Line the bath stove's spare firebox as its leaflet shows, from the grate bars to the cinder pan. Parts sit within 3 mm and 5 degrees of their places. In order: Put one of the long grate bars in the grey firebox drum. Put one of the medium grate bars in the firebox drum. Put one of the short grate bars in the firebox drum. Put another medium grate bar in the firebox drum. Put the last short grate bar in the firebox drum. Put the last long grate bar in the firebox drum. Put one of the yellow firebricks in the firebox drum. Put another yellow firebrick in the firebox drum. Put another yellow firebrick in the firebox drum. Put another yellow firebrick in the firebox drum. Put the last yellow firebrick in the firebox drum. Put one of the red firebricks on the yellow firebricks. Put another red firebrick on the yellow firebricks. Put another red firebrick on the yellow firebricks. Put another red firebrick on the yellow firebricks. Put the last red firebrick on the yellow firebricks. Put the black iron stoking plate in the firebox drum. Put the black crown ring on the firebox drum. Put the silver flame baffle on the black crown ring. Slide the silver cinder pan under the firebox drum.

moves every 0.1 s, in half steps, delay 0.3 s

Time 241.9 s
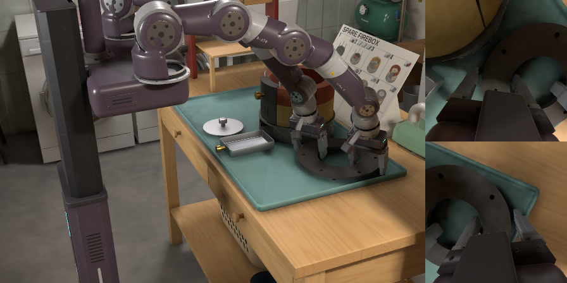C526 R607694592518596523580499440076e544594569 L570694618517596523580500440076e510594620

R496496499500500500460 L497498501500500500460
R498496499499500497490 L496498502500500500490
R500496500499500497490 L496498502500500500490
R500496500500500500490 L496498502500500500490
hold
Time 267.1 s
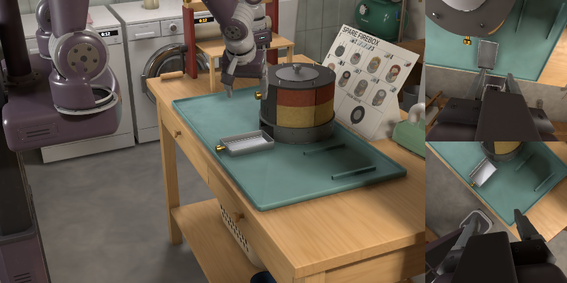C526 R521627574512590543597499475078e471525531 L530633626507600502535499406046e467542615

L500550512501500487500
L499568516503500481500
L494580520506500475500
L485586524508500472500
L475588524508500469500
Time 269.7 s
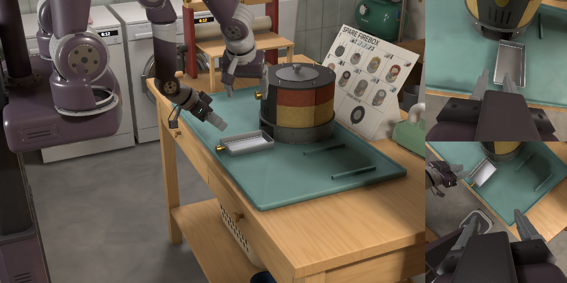C526 R521627574512590543597499475078e471525531 L505679639566571525535500406034e458570623

L508526503
L506522502
hold
L500502500
hold
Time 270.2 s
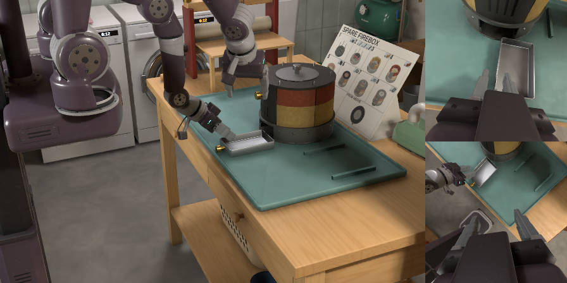C526 R521627574512590543597499475078e471525531 L510690642567570525536500407034e460581624

hold
L498498499500500500466
hold
hold
L497498501
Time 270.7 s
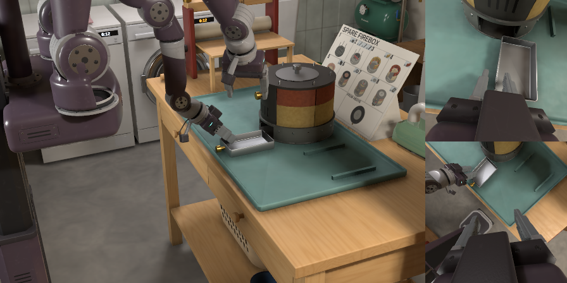C526 R521627574511590543597499475078e471525531 L511691642567570525536500407033e461583624

hold
hold
L493488500500496500500
L487480506499494502500
L479482525500484500500
L471490541500474500500
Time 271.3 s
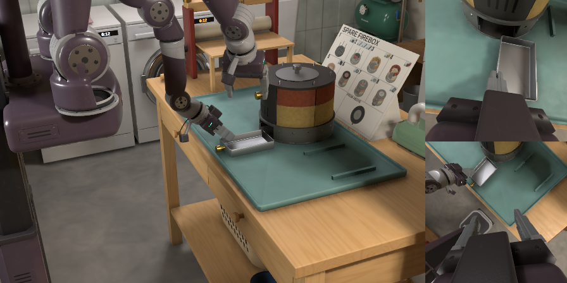C526 R521627574511590543597499475078e471525531 L511691642566570525536500407002e461583624

L475494539501476498500
L484496528501482498500
L490498515
hold
L498496499
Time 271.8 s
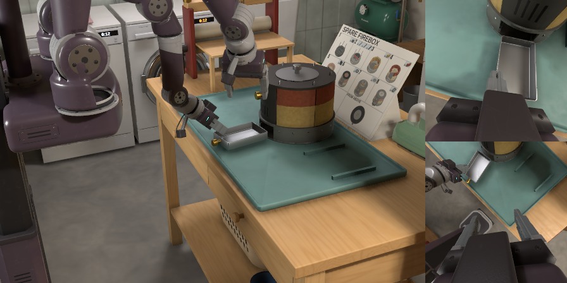C526 R521627574511590543597499475078e471525531 L505689650560571536551500414002e460580625

hold
hold
L498496499499498497500
hold
hold
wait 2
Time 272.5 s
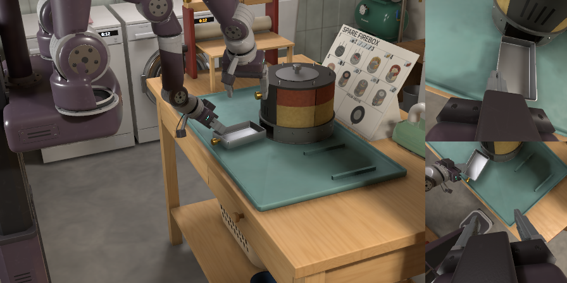C526 R521627574511590543597499475078e471525531 L505689651560571538554500416002e460580626

hold
hold
L501496498
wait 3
L508498503
L518498505
L525498506499502497500
L526498504500502496500
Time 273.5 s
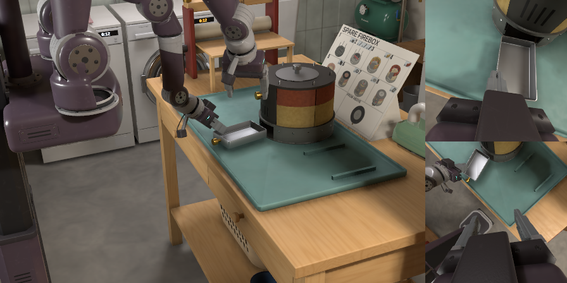C526 R521627574511590543597499475078e471525531 L505689651560571538554500416002e460580625

L523496498502502497500
L515496491501504498500
L513496501498510499500
R497498498 L516496515498516499500
L522496521499520497500
